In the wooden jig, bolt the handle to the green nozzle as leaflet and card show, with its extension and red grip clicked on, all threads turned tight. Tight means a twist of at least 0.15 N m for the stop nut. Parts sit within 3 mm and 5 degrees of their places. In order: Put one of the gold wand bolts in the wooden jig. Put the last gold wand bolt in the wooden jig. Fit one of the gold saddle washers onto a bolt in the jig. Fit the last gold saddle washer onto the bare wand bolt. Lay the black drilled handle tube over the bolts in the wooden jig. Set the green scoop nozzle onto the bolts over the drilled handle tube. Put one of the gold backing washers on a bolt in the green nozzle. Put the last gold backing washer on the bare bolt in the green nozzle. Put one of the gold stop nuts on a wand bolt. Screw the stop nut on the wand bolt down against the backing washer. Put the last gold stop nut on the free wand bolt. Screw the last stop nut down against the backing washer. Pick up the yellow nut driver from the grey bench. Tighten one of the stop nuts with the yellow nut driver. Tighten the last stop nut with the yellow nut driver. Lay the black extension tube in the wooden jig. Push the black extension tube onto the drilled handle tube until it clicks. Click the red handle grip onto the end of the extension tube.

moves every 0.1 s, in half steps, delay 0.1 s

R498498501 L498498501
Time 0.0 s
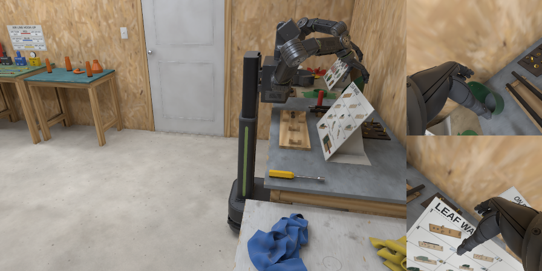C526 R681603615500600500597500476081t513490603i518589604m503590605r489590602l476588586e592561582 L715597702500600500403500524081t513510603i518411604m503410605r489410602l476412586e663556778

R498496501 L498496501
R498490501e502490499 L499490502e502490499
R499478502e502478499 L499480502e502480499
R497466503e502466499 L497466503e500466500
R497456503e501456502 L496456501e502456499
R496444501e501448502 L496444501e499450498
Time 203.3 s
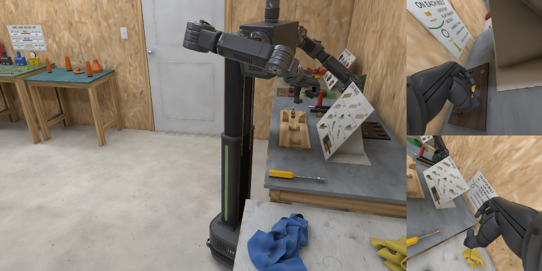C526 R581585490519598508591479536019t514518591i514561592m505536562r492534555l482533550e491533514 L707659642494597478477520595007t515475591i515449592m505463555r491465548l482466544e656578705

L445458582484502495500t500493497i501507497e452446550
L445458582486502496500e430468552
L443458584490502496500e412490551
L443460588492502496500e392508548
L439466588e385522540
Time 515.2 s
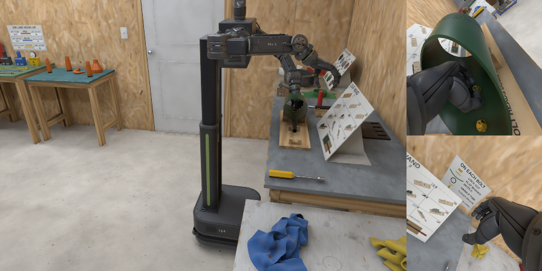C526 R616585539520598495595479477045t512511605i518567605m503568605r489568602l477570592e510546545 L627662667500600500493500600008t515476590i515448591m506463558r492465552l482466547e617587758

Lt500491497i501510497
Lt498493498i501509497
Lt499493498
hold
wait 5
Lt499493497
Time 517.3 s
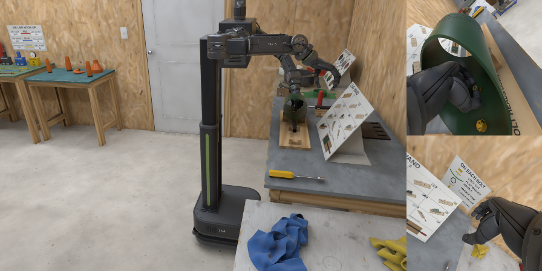C526 R616585539520598495595479477045t512511605i518567605m503568605r489568602l477570592e510546545 L627662667500600500493500600008t514476590i515447591m506463559r492465552l482466547e617587758

Lt500499500i499499501
L500500502r500501501
L500502502i500501500
hold
Lr500501501
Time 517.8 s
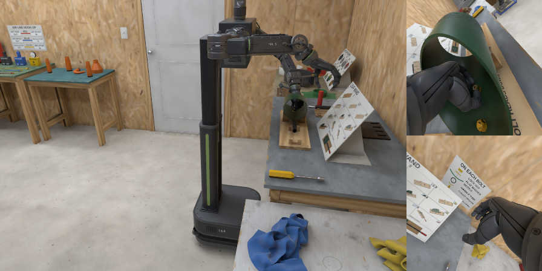C526 R616585539520598495595479477045t512511605i518567605m503568605r489568602l477570592e510546545 L627662667500600500493500600008t514475591i515446592m506464562r492466555l482467550e617587758

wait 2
Lt500497500i500504500
Lt500496499
Li500505500
Lt500502500i500505500
Lt500502500i500501500
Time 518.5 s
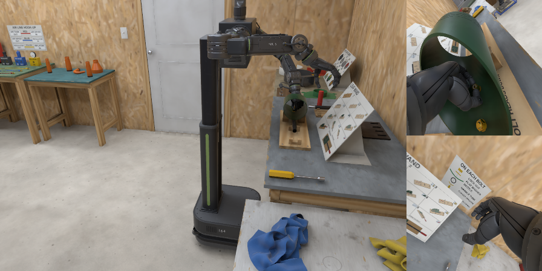C526 R616585539520598495595479477045t512511605i518567605m503568605r489568602l477570592e510546545 L627662667500600500493500600004t514473591i515449592m506464562r492467556l482467550e617587758

Lt501499498i501502498m500500499r500500499l500500499
Lt501494497i501503497m500500497r500500497l500500498
Lt501493497i501504497
Lt501493498i501505498m500500497l501500498
Lm500500497r500500498l501500498
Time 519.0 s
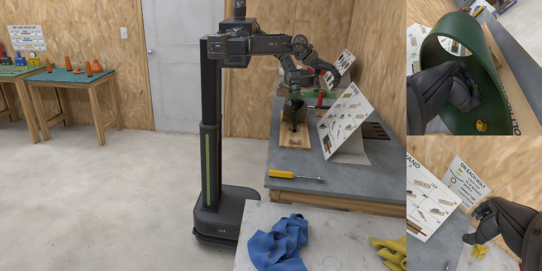C526 R616585539520598495595479477045t512511605i518567605m503568605r489568602l477570592e510546545 L627662667500600500493500600003t515473589i516451591m506463560r492467553l482467548e617587757

Lr500500498
Li500506497m500500497r500500498l500500498
Lr500500498l500500498
hold
Li501506497m500500498r500500498l500500498
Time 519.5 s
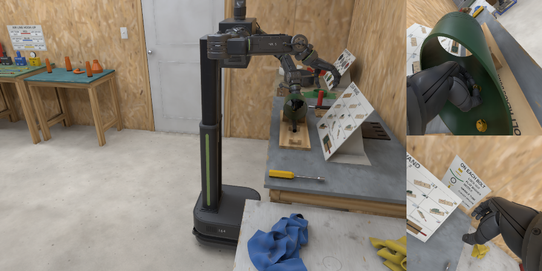C526 R616585539520598495595479477045t512511605i518567605m503568605r489568602l477570592e510546545 L627662667500600500493500600003t515472590i515451591m506463555r492467550l482467545e617587758

hold
hold
Lm500499499r500499499l500499499
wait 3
Lm500500499r500499499l500499499
hold
hold
Lt501496498i501504498m500500501r500501501l500501501
Lt500502500i500497500m500500502r500501502l500501502
Lt500503500i500495500m500500503r500501503
Ll501500502
Lt501502500m500500502r500500502
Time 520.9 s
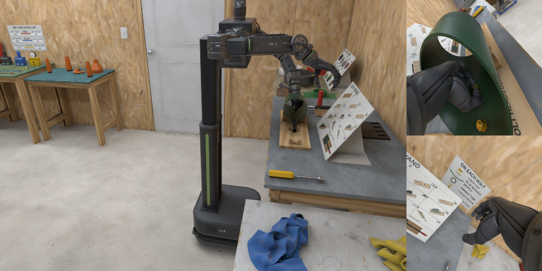C526 R616585539520598495595479477045t512511605i518567605m503568605r489568602l477570592e510546545 L627662667500600500493500600006t515474590i515448591m506463554r492466549l482466544e617587757

Li499499500m500500502
Lt501500500i499501500r500500502l500500501
Lt500498499i500503499
Lt500493498i501508498m500500501
Lt501490497i502511497l500500501
Lt499491498m500500501
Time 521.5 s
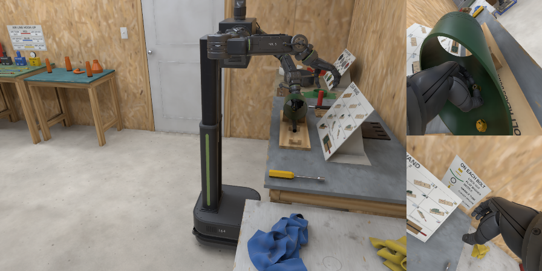C526 R616585539520598495595479477045t512511605i518567605m503568605r489568602l477570592e510546545 L627662667500600500493500600005t516473589i515449591m506463557r492466552l482466546e617587757

hold
Lt498492497i501508496r500500501
Lt498492497i502508496
Lt498491497
Li503509496m500500501
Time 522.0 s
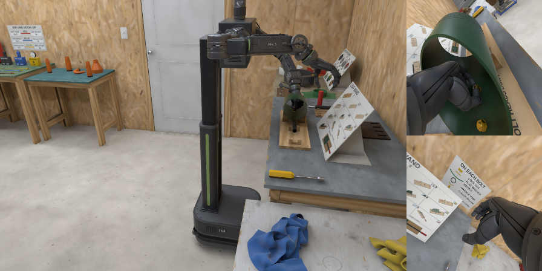C526 R616585539520598495595479477045t512511605i518567605m503568605r489568602l477570592e510546545 L627662667500600500493500600003t514472590i515450592m506463558r492466553l482466547e617587758

Lt498490497
Li500509496
Lt499490496
Lt497499499i502502499
Lt496501499i504499499
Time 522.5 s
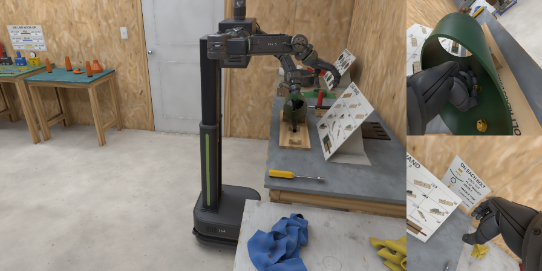C526 R616585539520598495595479477045t512511605i518567605m503568605r489568602l477570592e510546545 L627662667500600500493500600001t510471591i520452592m506463559r492466553l482466547e617587758

Lt496502499i504498499
Lt499503500i501496500
Lt504503500i497495500
Lt508503500i492496500
Lt509503500i491497500
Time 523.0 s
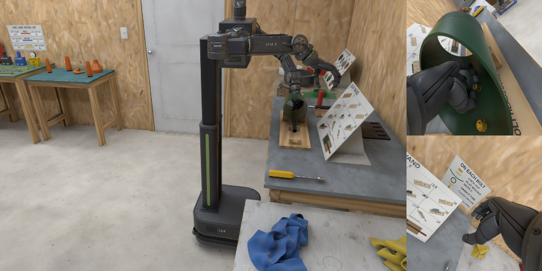C526 R616585539520598495595479477045t512511605i518567605m503568605r489568602l477570592e510546545 L627662667500600500493500600005t507473590i523449591m506463559r492466553l482466547e617587757

Lt506500500i494501500
Lt503496499i498506499
Lt501491498i501510498
Lt501490497i502510497
Lt499491497
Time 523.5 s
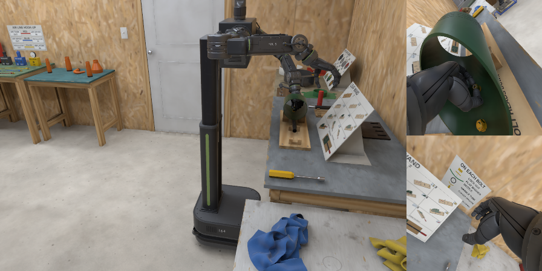C526 R616585539520598495595479477045t512511605i518567605m503568605r489568602l477570592e510546545 L627662667500600500493500600004t515473590i515450591m506463559r492466553l482466547e617587757

hold
Lt498491496
Li502509495
Lt498491496
Lt499490496
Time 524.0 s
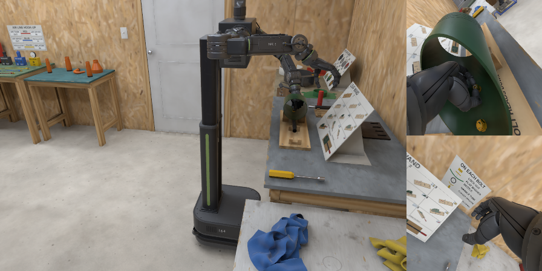C526 R616585539520598495595479477045t512511605i518567605m503568605r489568602l477570592e510546545 L627662667500600500493500600003t513472590i516450592m506463559r492466553l482466547e617587758

Li501509496
Lt501490497
Li499509496
Lt497500500i502500500
Lt496503500i503497500
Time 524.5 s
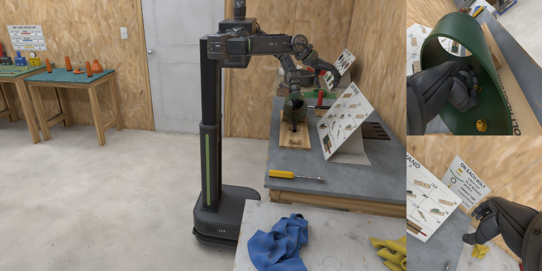C526 R616585539520598495595479477045t512511605i518567605m503568605r489568602l477570592e510546545 L627662667500600500493500600000t508470590i522453592m506463559r492466553l482466547e617587758

Lt497504500
Lt502504500i499495500
Lt507503500i494496500
Lt510503500i491496500
Lt508501500i493499500
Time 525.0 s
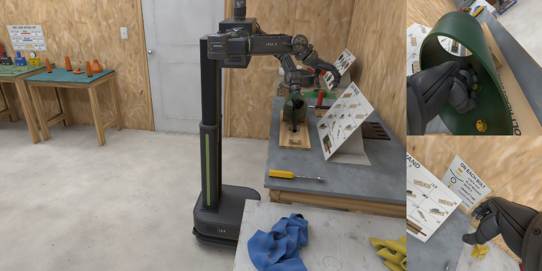C526 R616585539520598495595479477045t512511605i518567605m503568605r489568602l477570592e510546545 L627662667500600500493500600006t508474590i522448592m506463559r492466553l482466547e617587757

Lt504498499i496504499
Lt502493498i500509498
Lt500490497i501511497
Lt499491497
Lt498491497i501508496
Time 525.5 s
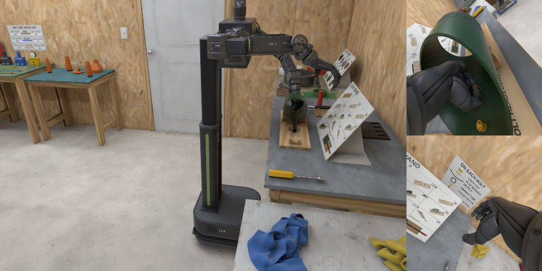C526 R616585539520598495595479477045t512511605i518567605m503568605r489568602l477570592e510546545 L627662667500600500493500600004t516473590i515450591m506463559r492466553l482466547e617587757

Li502508496
Lt498491496
Li503509495
Lt498490496
hold
